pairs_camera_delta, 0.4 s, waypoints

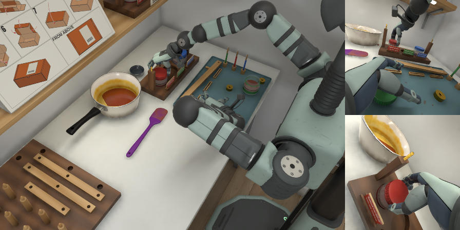R -53 -179 1344, -4 64 77, -98 -17 10, 56, tips 12 6 104, 20 76 105, 5 74 105, -9 36 47. L 175 -74 1290, 25 -39 88, 96 25 -16, 80, tips 13 7 104, 20 -86 106, 5 -86 105, -8 -34 55. Base. Camera 971, 3 -65 -76

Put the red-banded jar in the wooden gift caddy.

R: position x=+0 y=+1 z=+0 rotation rx=-0.2 ry=+0.5 rz=+0.0 grip=+3 thumb thumb_x=+0 thumb_y=-1 thumb_z=+0 index index_x=+0 index_y=+2 index_z=+0 middle middle_x=+0 middle_y=+2 middle_z=+0 ring ring_x=+0 ring_y=+0 ring_z=+0 | L: position x=+0 y=+0 z=+0 rotation rx=+0.5 ry=-0.5 rz=-0.6 grip=+1 thumb thumb_x=+0 thumb_y=+0 thumb_z=+0 index index_x=+0 index_y=+0 index_z=+0 middle middle_x=+0 middle_y=+0 middle_z=+0 ring ring_x=+0 ring_y=+0 ring_z=+0 | base forward=-1 left=+0 turn_left=+0.0
